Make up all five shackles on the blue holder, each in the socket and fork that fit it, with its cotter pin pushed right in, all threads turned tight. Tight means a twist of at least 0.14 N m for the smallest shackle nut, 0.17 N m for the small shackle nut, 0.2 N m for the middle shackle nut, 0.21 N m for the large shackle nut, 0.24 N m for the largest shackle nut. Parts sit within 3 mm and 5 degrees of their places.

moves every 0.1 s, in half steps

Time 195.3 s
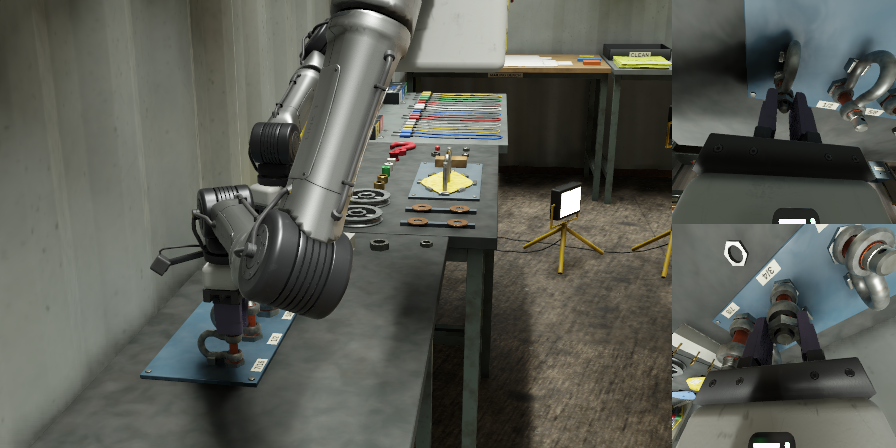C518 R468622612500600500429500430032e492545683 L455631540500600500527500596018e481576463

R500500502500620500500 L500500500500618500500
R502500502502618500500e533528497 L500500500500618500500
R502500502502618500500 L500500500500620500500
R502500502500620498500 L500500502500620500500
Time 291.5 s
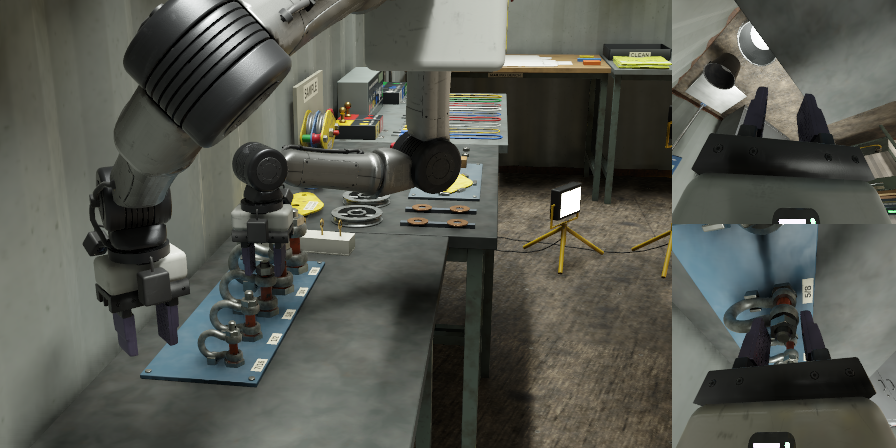C518 R463626586500600500600500496039e534588625 L438608479501600500583499556039e471518418

R500500500500388500500
R500500502500382500500
R500500500498380500500e442476574
R500500500498380500500
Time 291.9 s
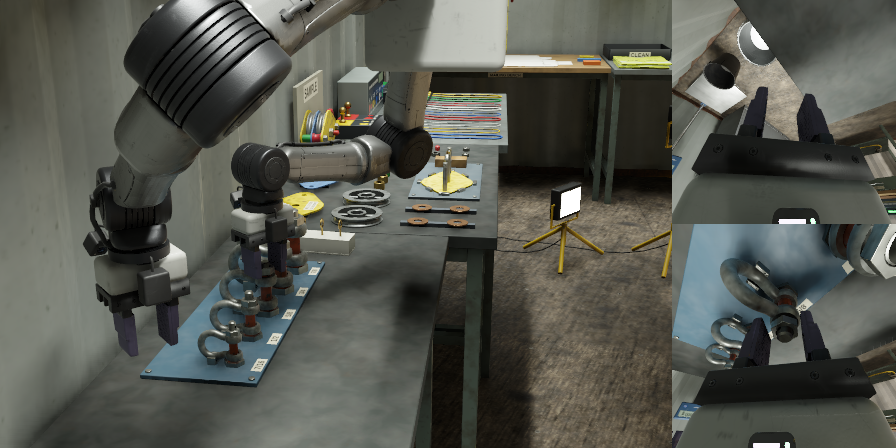C518 R463626586500600500568500574039e523584642 L438608479501600500583499556039e471518418

R500498502500382500500
R500500500500382500500
R500500500500380498500e435464546
R500500500500380498500
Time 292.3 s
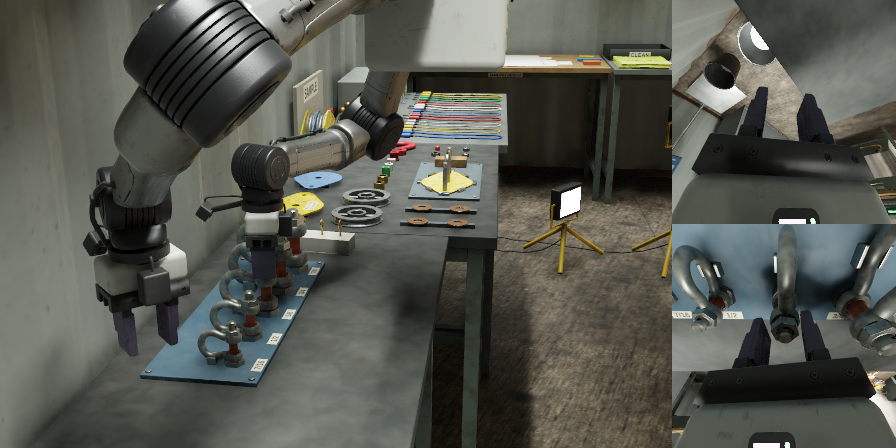C518 R463626586500600501487499599039e510578653 L438608479501600500583499556039e471518418

R500498500500382500500
R500500500498382500500
R500500500500380498500
R498498500500380500500
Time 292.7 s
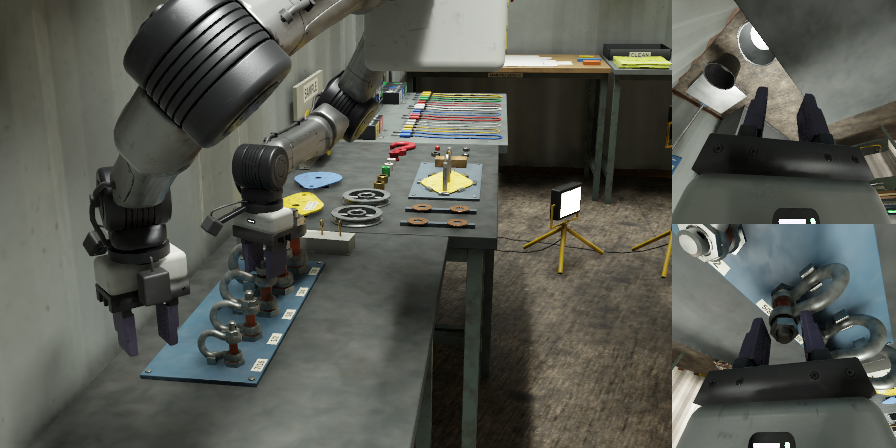C518 R463626587500600500416499554039e498570659 L438608479501600500583499556039e471518418

R500498498500382500500e441458519
R500500500500382500500
R498500502500382500500
R500500500500380498500
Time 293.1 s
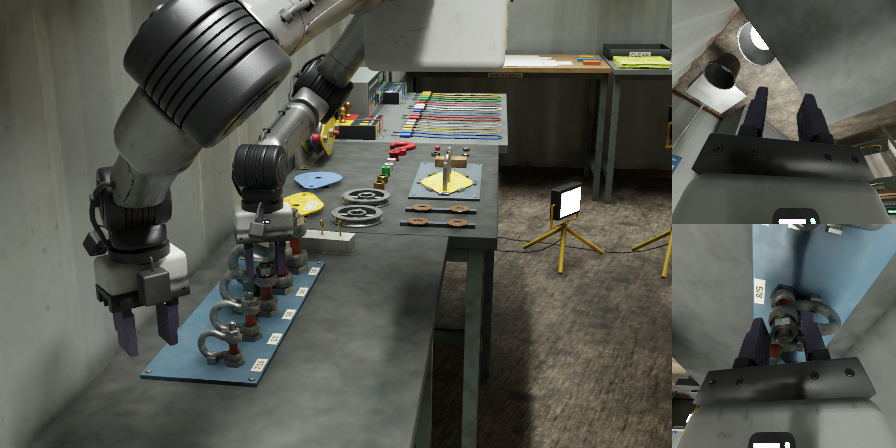C518 R463626587499600500404499471039e486561663 L438608479501600500583499556039e471518418

R500498500500380498500
R500498500500380500500
R500498500500382500500
R500500500500382500500
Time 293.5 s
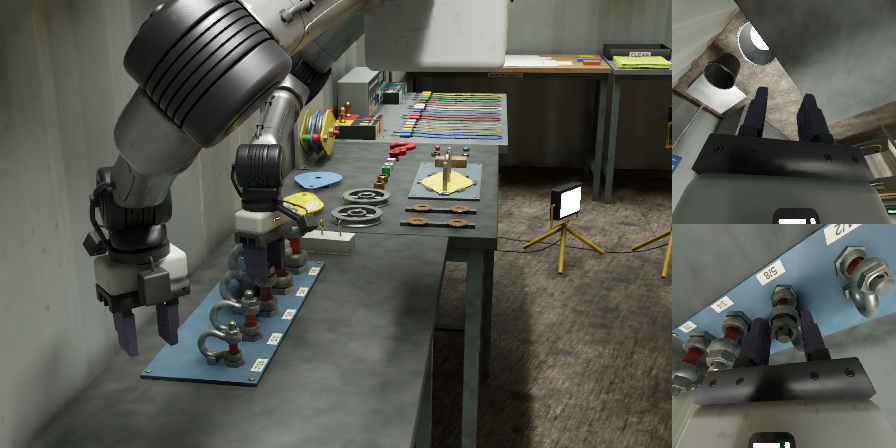C518 R463626587500600500461500408039e476553663 L438608479501600500583499556039e471518418

R500500500500380500500
R500500500500380498500
R500498500500380498500
R500498500500380500500
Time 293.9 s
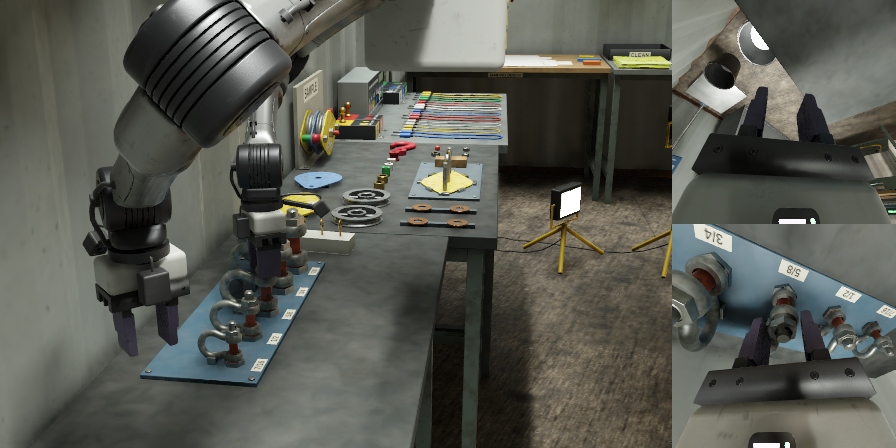C518 R463626587500600500546500411039e465543659 L438608479501600500583499556039e471518418

R500500500500384500500
R500500500500400500500
R500500500500420498461
R500498500500452498500
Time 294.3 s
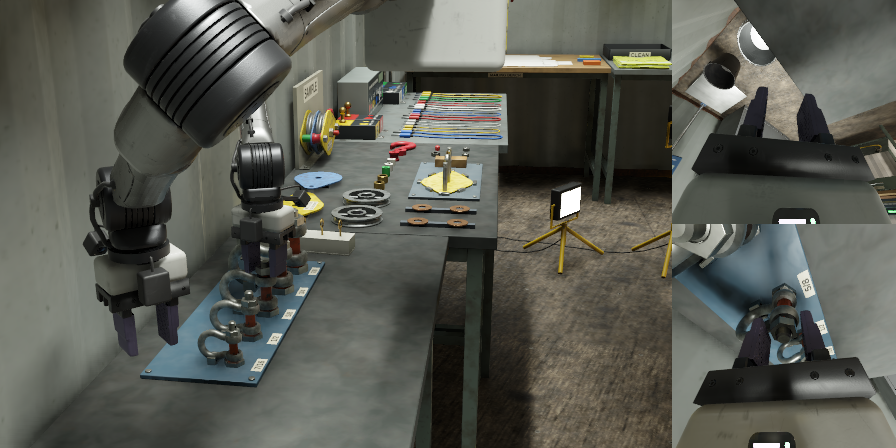C518 R463626587500600500591500459039e457534654 L438608479501600500583499556039e471518418

hold
hold
R502502500
hold
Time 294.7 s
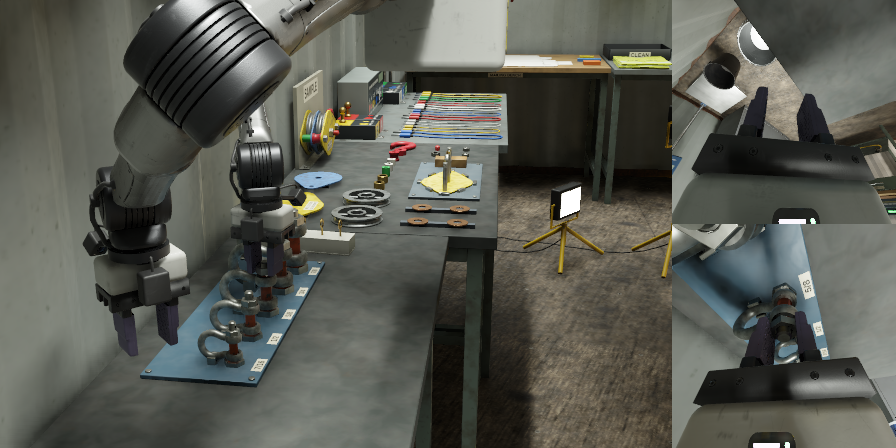C518 R463626587500600500593500462028e456533653 L438608479501600500583499556039e471518418

hold
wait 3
R500500500500536500500
R500502500500574500500
R500502500500600500500
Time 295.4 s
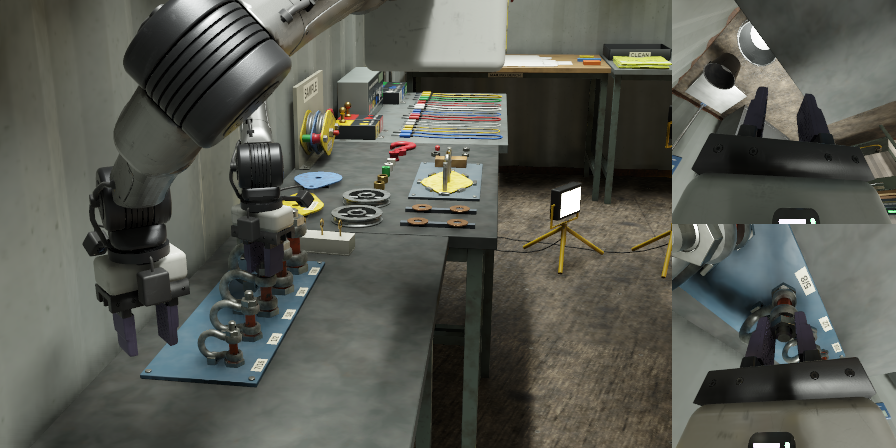C518 R463626587500600500580500440027e458536656 L438608479501600500583499556039e471518418

R502502500500614500500
R502502500500620500500
R500502500500620500500
R500502500500620500500
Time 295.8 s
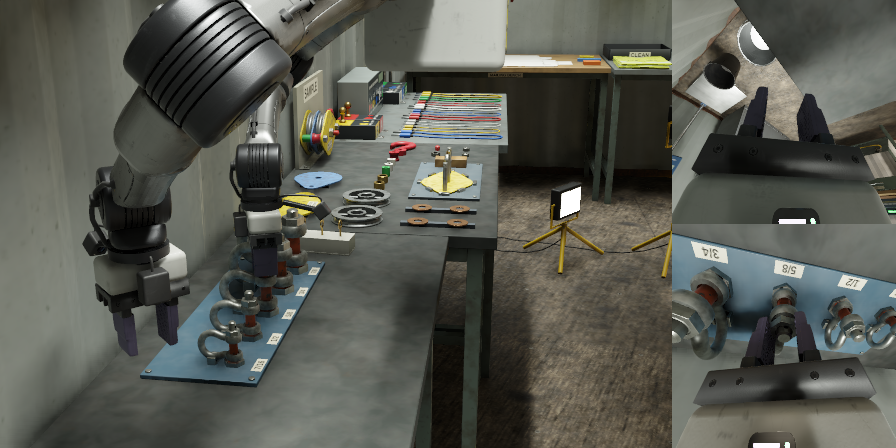C518 R463626587500600500519500402027e469546661 L438608479501600500583499556039e471518418

R500502500500620500500
R500502500500620500500
R500502498500620500500
R500502498500620500500
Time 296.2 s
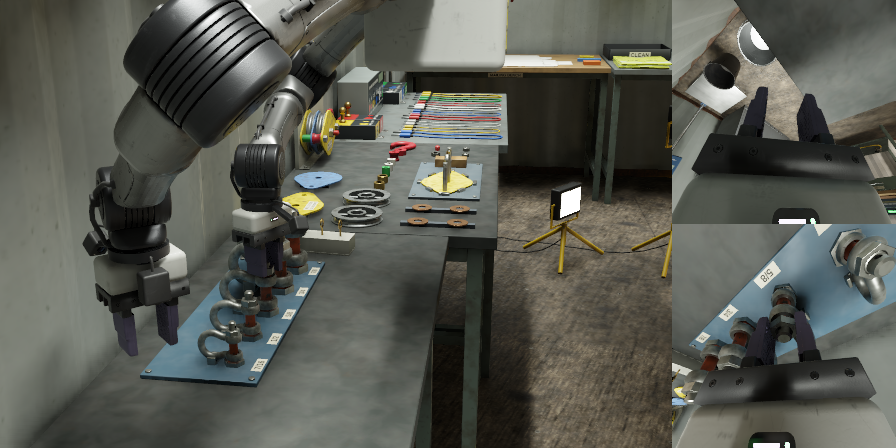C518 R463626587500600500429500429027e480556663 L438608479501600500583499556039e471518418

R500502498500620500500
R500502500500620500500e548538494
R500502500500620500500
R500502500500620500500
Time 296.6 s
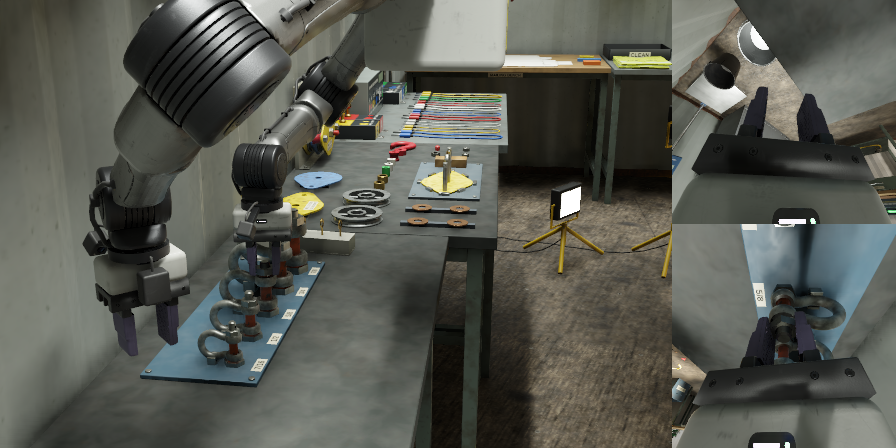C518 R463626587500600500400500509027e490564662 L438608479501600500583499556039e471518418

R500502498500620500500
R500502498500620500500
R500502498500620500500
R500502498500620500500
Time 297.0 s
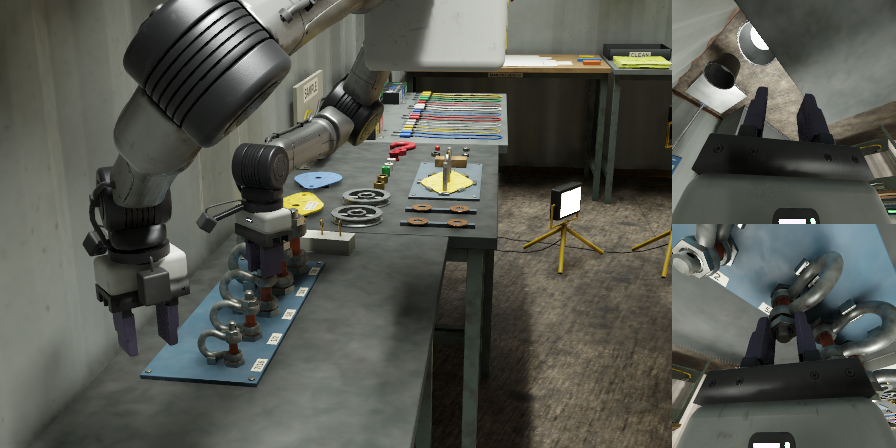C518 R463626587500600500435500576027e502573658 L438608479501600500583499556039e471518418

R500502500500618500500e553534468
R500502500500618500500
R500502500500620500500
R500502498500620500500
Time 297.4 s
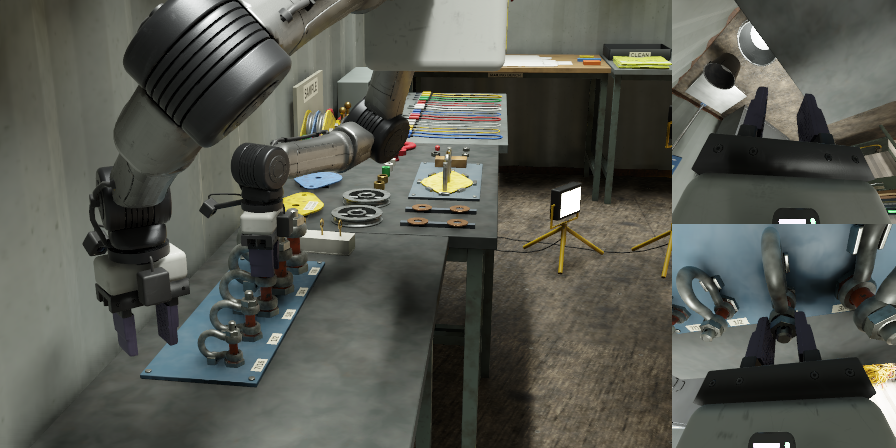C518 R463626587500600500527500596027e515580650 L438608479501600500583499556039e471518418

R500502500500620500500e556530446
R500502500500620500500
R500502500500620500500
R500502500500618500500
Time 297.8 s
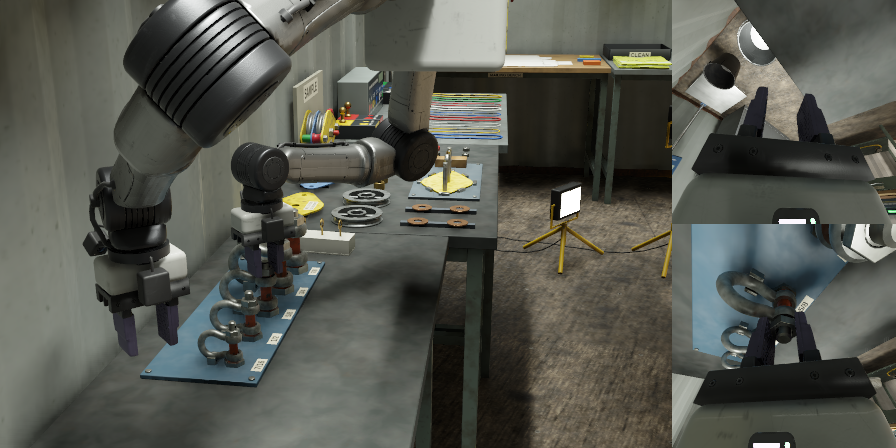C518 R463626587500600500586500551027e527586637 L438608479501600500583499556039e471518418

R500502500500616500500e551516423
R500502500500602500500
R500502500500582500512
R500502500500548500500
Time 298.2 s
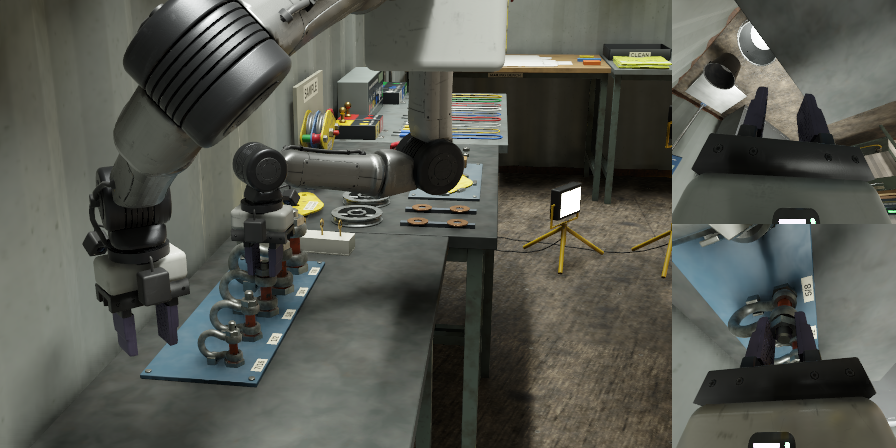C518 R463626587500600500595500469027e536588622 L438608479501600500583499556039e471518418

hold
hold
hold
hold
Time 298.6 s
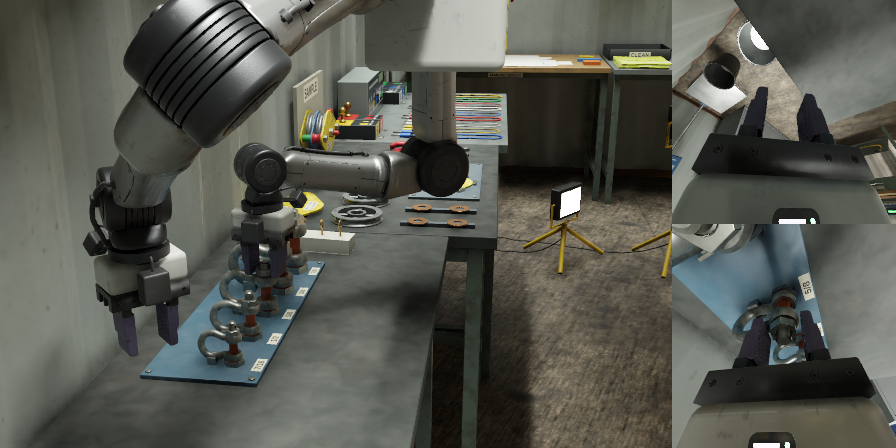C518 R463627587500600500592500462039e537589620 L438608479501600500583499556039e471518418

hold
hold
R500500500500464500500e483498535
R500500500500426500500
R500498502500398500500
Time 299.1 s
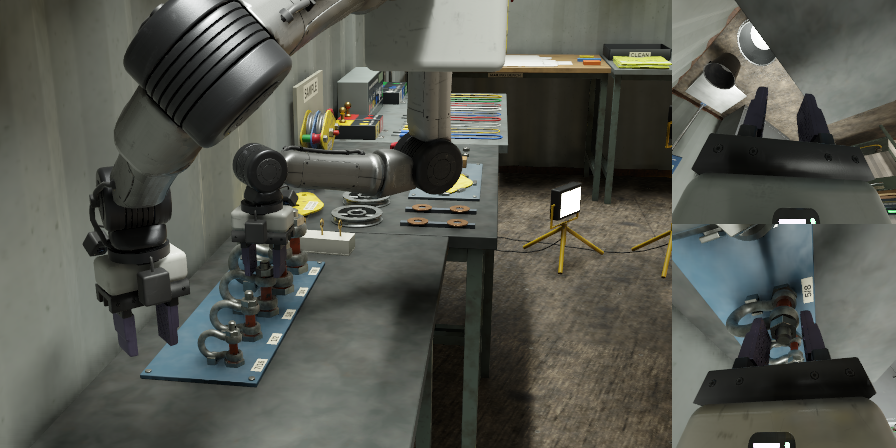C518 R463627587500600500598500478039e534588626 L438608479501600500583499556039e471518418

R500500498500386500500e449484579
R500500500500382500500
R500500502500382500500
R500500498498380500500
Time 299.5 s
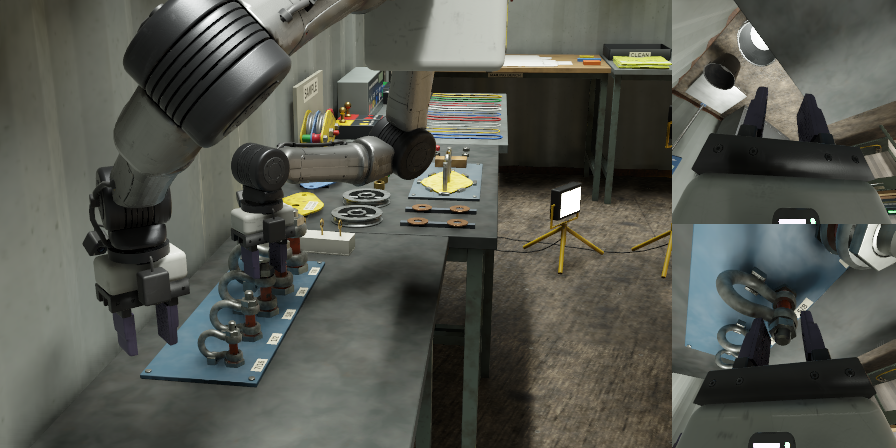C518 R463627587500600501576500565039e523584642 L438608479501600500583499556039e471518418

R500500500498380498500e437470561
R500500502500382498500
R500500500500382500500
R500498498500380500500
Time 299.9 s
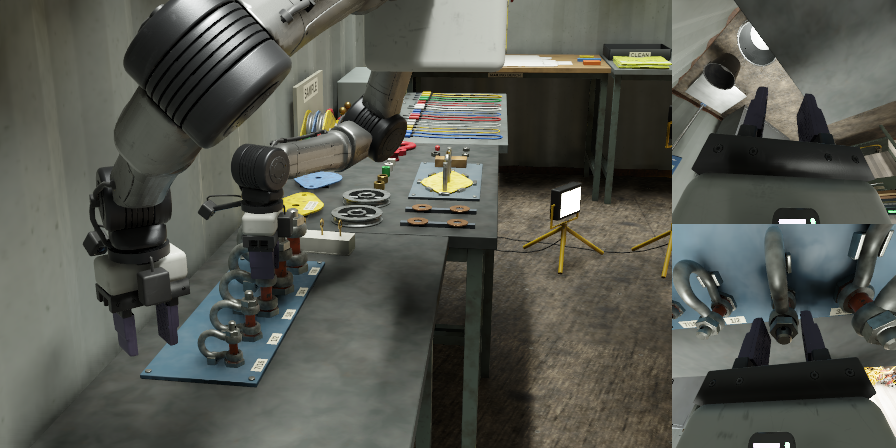C518 R463627587500600501509499600039e510578653 L438608479501600500583499556039e471518418

R500498500500380500500
R500500500500382498500e438460532
R500500500498382498500
R498500502498382500500
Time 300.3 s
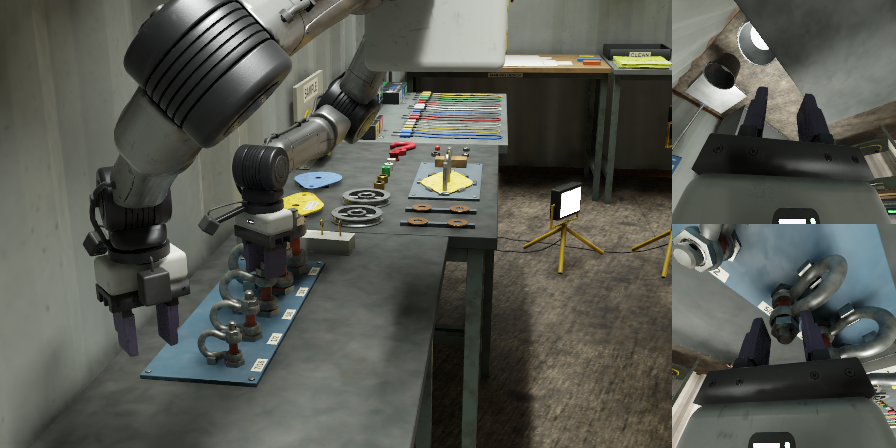C518 R463626587500600500422500563039e498570660 L438608479501600500583499556039e471518418

R500500500500380500500
R500500498500380500500
R498498500500382500500
R500498500500382500500
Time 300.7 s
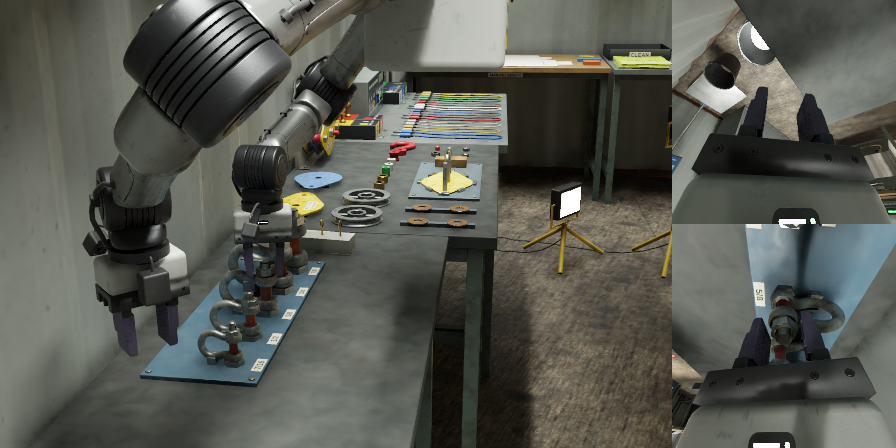C518 R463626587499600500402499481039e487562663 L438608479501600500583499556039e471518418

R500498498500380500500
R500500498500380500500
R500500500500380498500e444452495
R500500500500380498500
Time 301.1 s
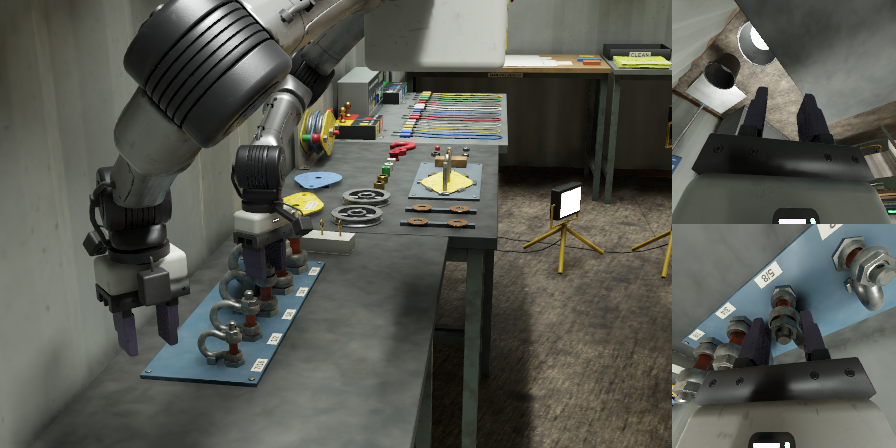C518 R463626587500600500442500418039e476552663 L438608479501600500583499556039e471518418

R498498500500382500500
R500500500500382500500
R500500500500382500500
R500498500500380500500
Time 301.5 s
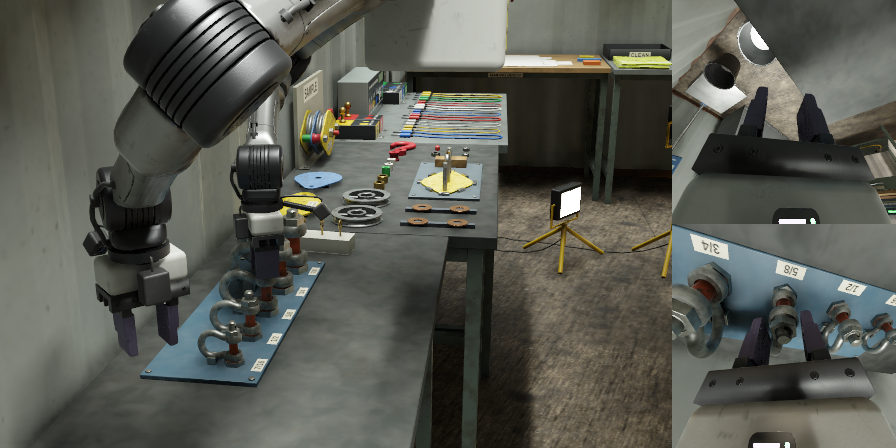C518 R463626587500600500525500403039e465543659 L438608479501600500583499556039e471518418

R500498500500382500500
R500500500500398498500
R500500500500420498461
R500500500500454500500
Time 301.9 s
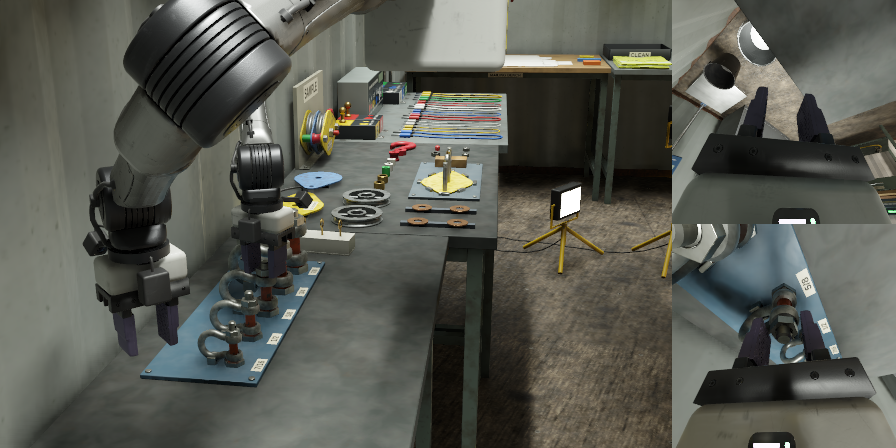C518 R463626587500600500590500456039e456533653 L438608479501600500583499556039e471518418

hold
hold
hold
hold
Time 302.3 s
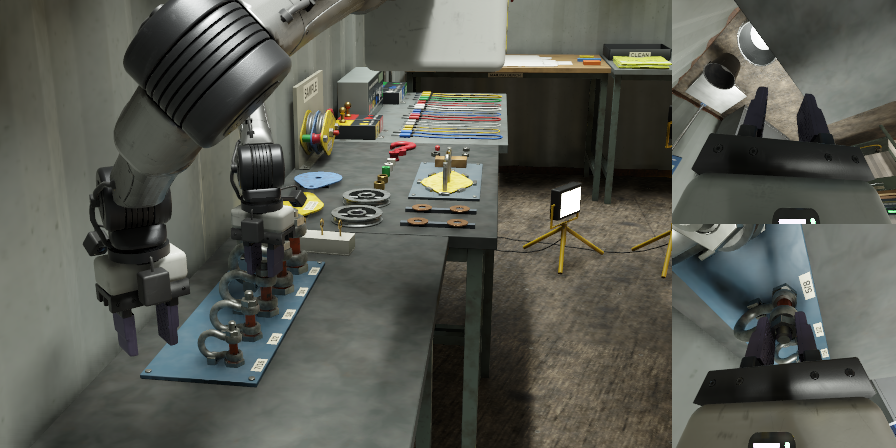C518 R463626587500600500593500462027e455533653 L438608479501600500583499556039e471518418

hold
hold
R500500500500534500500
R500500500500572500500
R500500500500598500500
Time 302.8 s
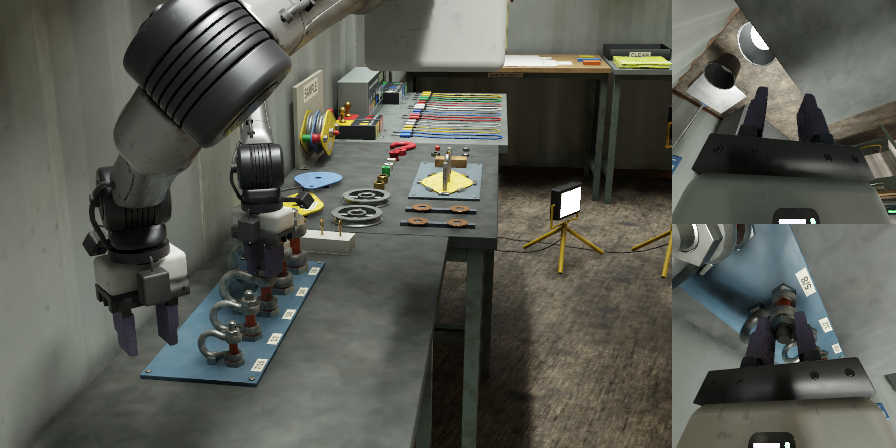C518 R463626587500600500585500447027e458536655 L438608479501600500583499556039e471518418

R500500500500610500500
R500500500500614500500
R500500500500616500500
R500500500500616500500
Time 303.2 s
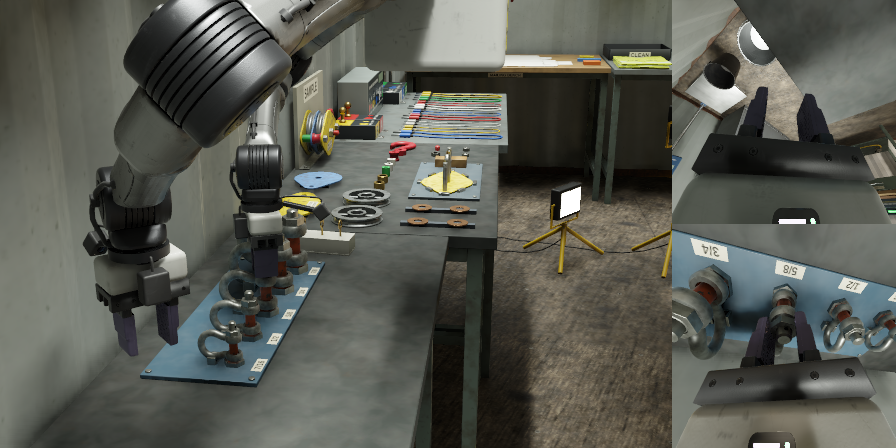C518 R463626587500600500511500401027e468546660 L438608479501600500583499556039e471518418

R500500500500616500500
R500500500500616500500
R500500500500616500500
R500500500500616500500
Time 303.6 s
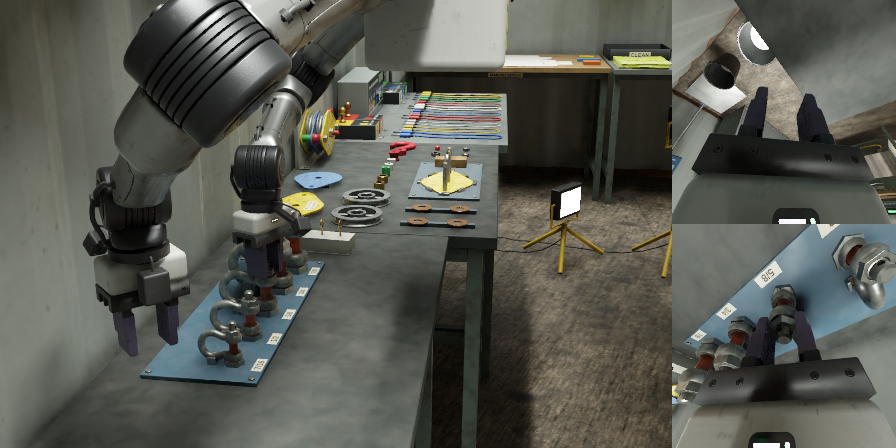C518 R463626587500600500433500426027e479555663 L438608479501600500583499556039e471518418

R500500500500616500500
R500500500500616500500
R500500500500616500500
R500500500500616500500e547536491
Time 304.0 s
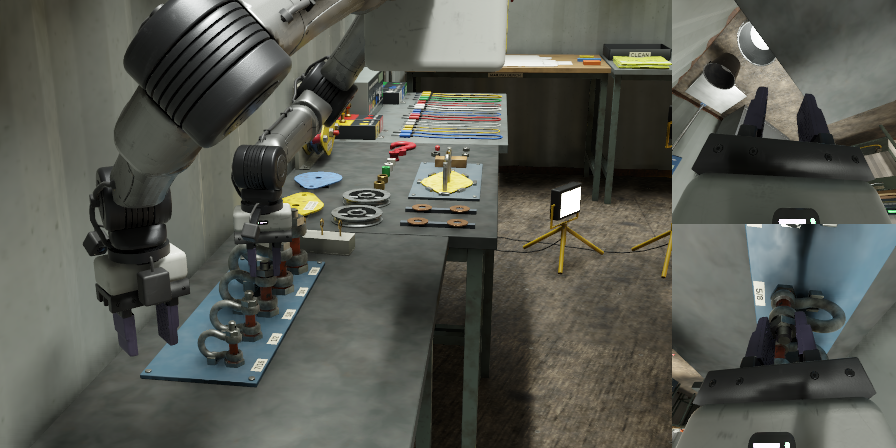C518 R463627587500600500400500502027e490564662 L438608479501600500583499556039e471518418

R500500500500614500500
R500500500500616500500
R500500498500616500500
R500500498500616500500
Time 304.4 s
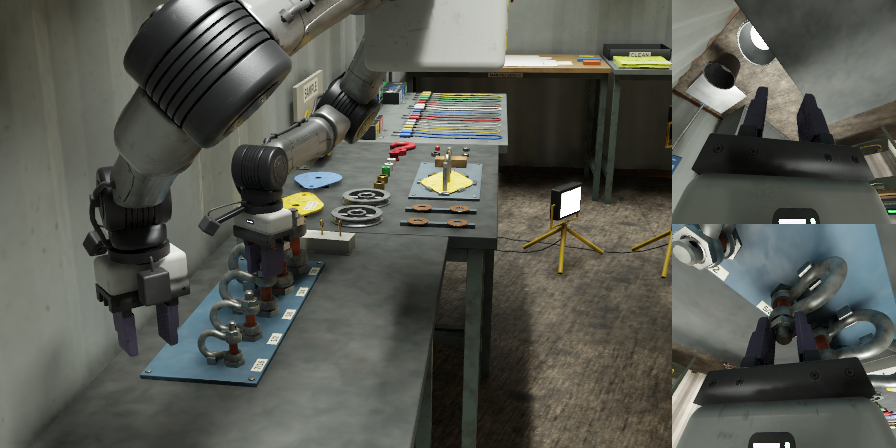C518 R463627587500600500435500576027e500572659 L438608479501600500583499556039e471518418

R500500500500616502500
R500500500500616502500
R500500500500616500500e554530464
R500500500500616500500
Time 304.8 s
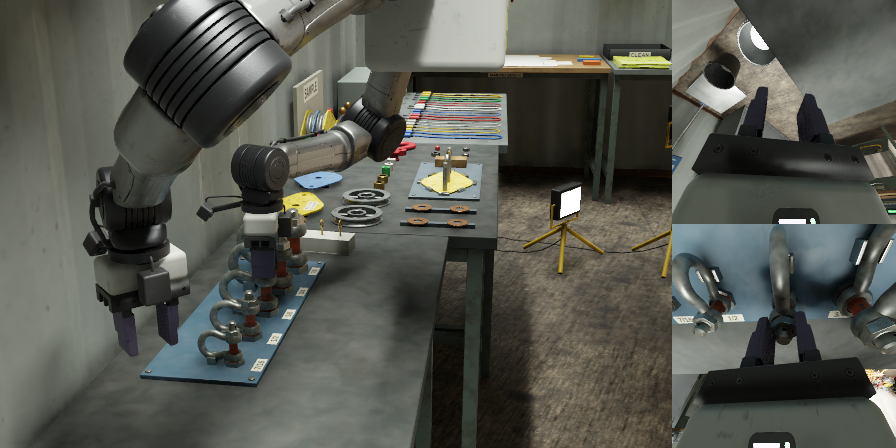C518 R463627587500600500504500600027e512579651 L438608479501600500583499556039e471518418

R500500500500616500500
R500500498500616500500
R500500498500616500500e555526442
R500500498500616502500
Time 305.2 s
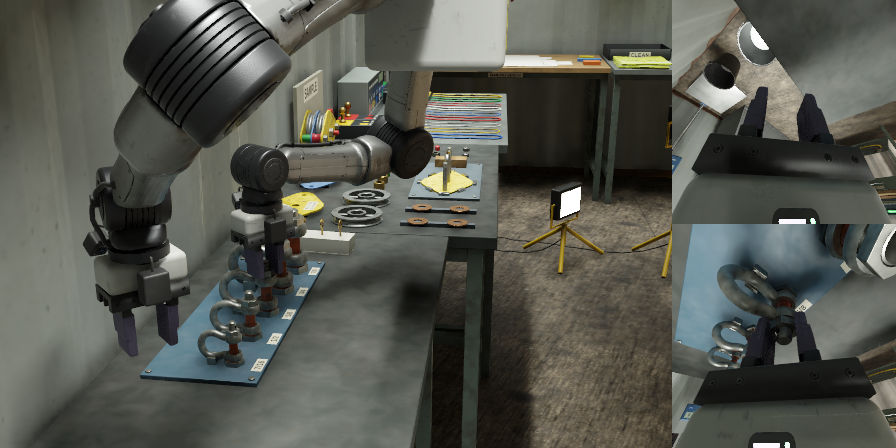C518 R463627587500600501584499555027e524585640 L438608479501600500583499556039e471518418

R500500500500616502500
R500502498498616500500e551514423
R500502500498612500500
R500502498500596500500
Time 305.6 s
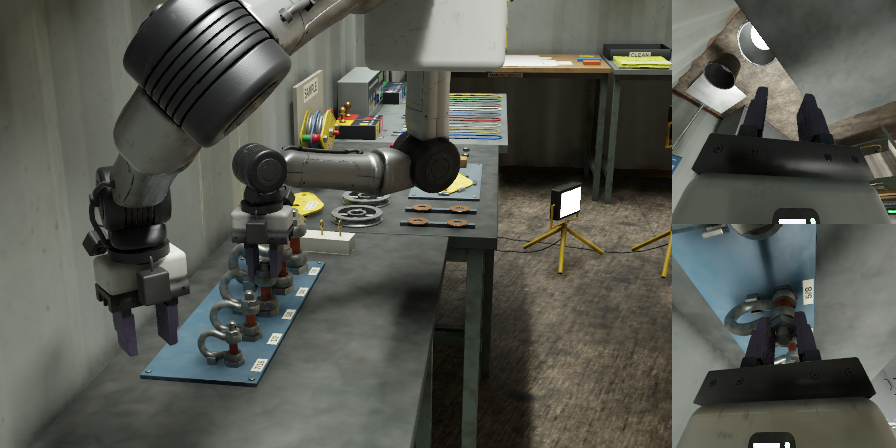C518 R463627587500600500597500474027e535588624 L438608479501600500583499556039e471518418

R500502498500578500500
R500502500500546500500
hold
hold
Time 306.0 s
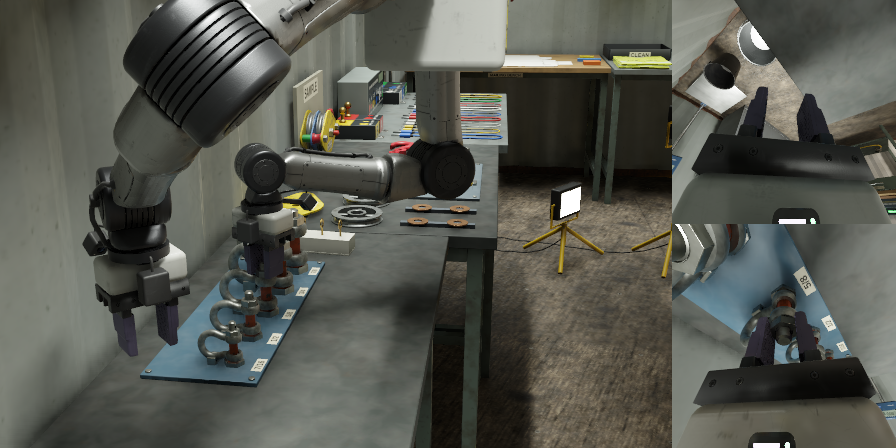C518 R463627587500600500581500441028e539588614 L438608479501600500583499556039e471518418

R500500498500492500500e495500513
R500500498500484500500e492502521
hold
R500500498500494500516
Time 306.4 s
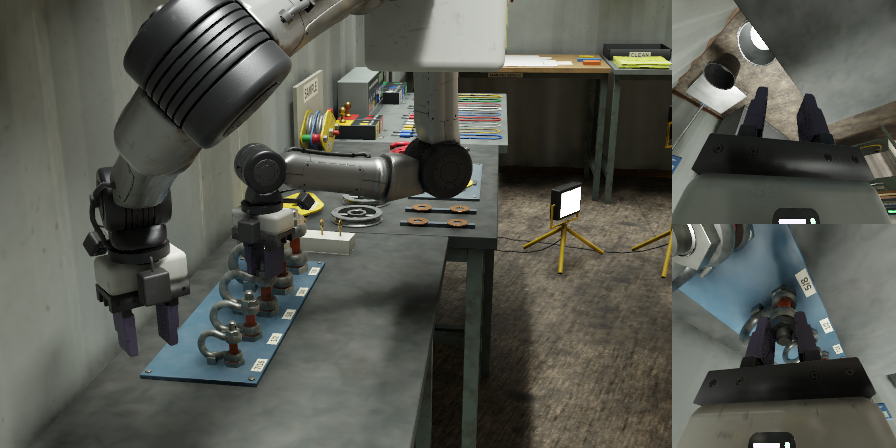C518 R463627587500600500584500447027e538589617 L438608479501600500583499556039e471518418

hold
hold
hold
hold
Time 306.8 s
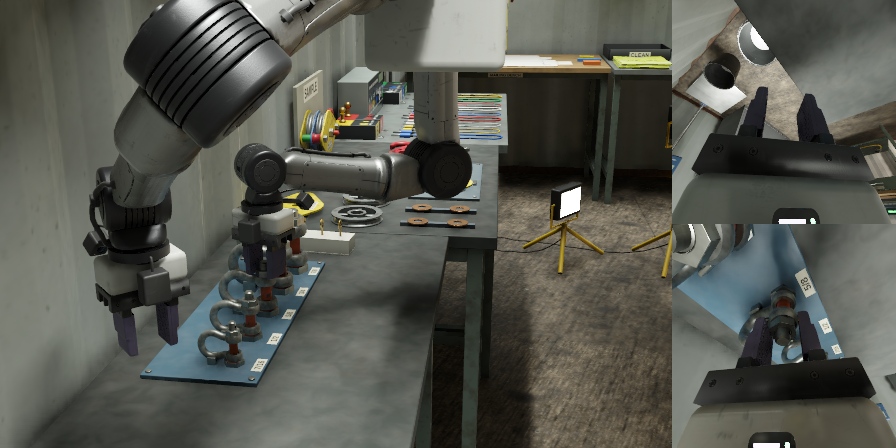C518 R463627587501600500585500448038e538589617 L438608479501600500583499556039e471518418

hold
R498500502500496500500
R498490502500474500500
R496474501500450502500
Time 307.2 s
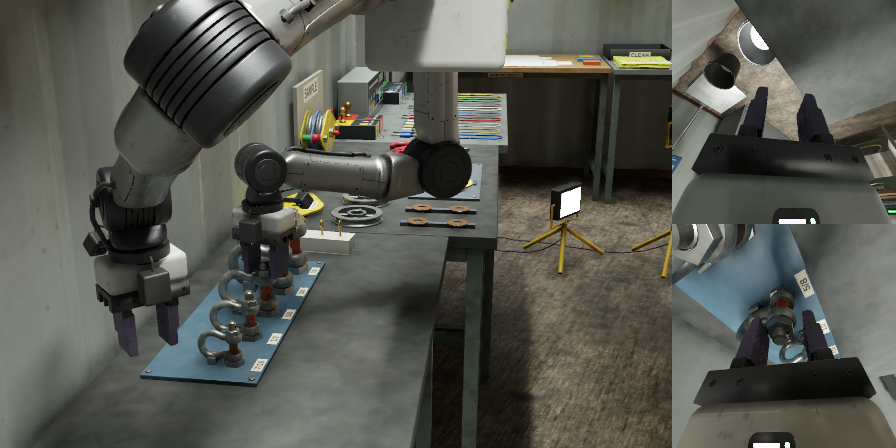C518 R463626587501600500589500454043e537589619 L438608479501600500583499556039e471518418

R498454502500432500500
R502444502500424500497e461492561
R507446516501428504500e470488576
R516458534504430509500
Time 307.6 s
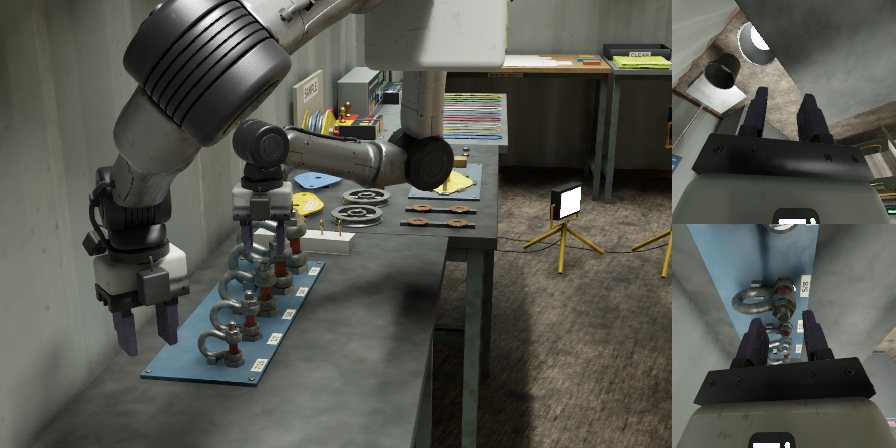C518 R463616588498600501600502504043e531587631 L438608479500600500583500556039e471518418

R526478554510416512500
R530494565513400515500
R533502570519392516500e504440642
R535504570523392517500e501428637
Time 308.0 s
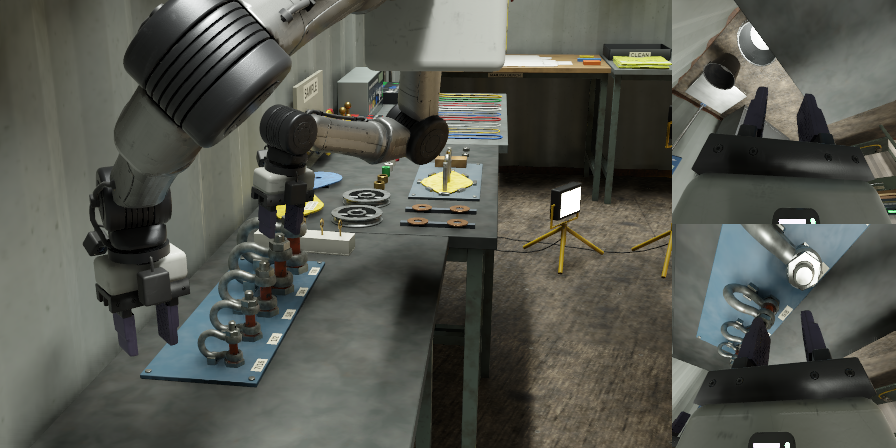C518 R469613600485599505574508567040e531579657 L438608479501600500583499556039e471518418

R534504572528392514500
R535502570530392512500
R533502570536394512500
R533502570541396510500
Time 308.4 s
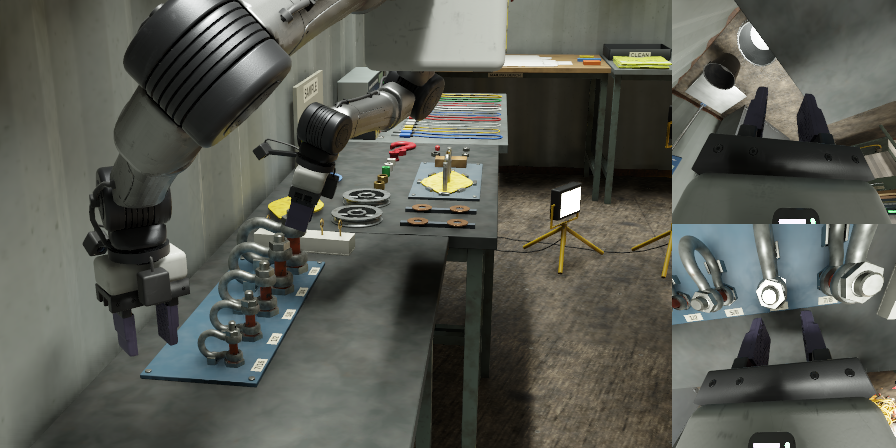C518 R477613616469595510504491600040e533562681 L438608479501600500583499556039e471518418

R533502570545396509500
R535502570547398508500
R535500570554402507500
R533500570558404506500e511428545
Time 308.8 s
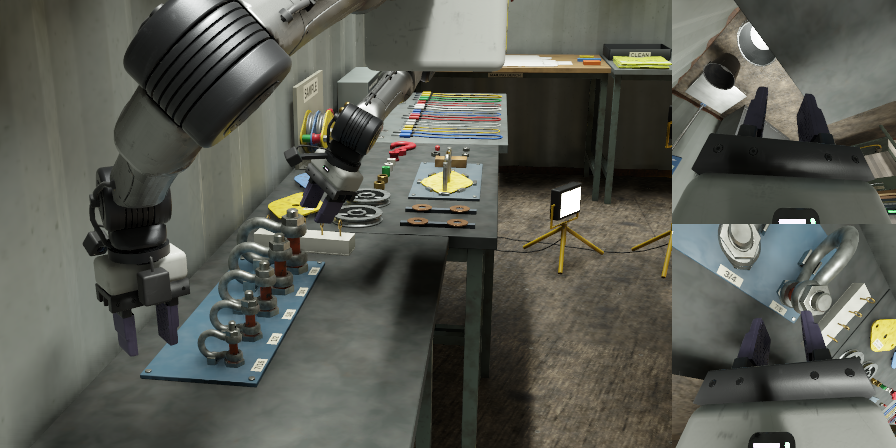C518 R483614629457589513445462575040e536545694 L438608479501600500583499556039e471518418

R533500570560406504500
R533502570565408503500
R537502569569410502500
R535500568571412500500
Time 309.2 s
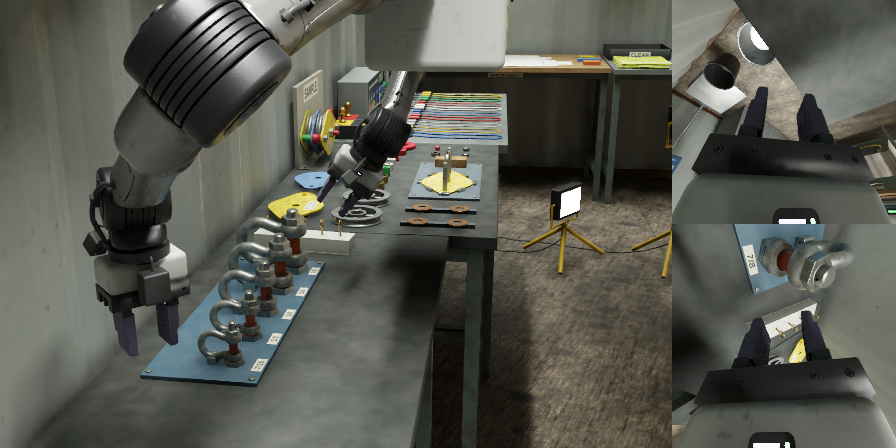C518 R490614643443580517419442501040e540532701 L438608479501600500583499556039e471518418

R535500570575416501500
R533502570578420500500
R533504568578424498500
R530508563576432499500
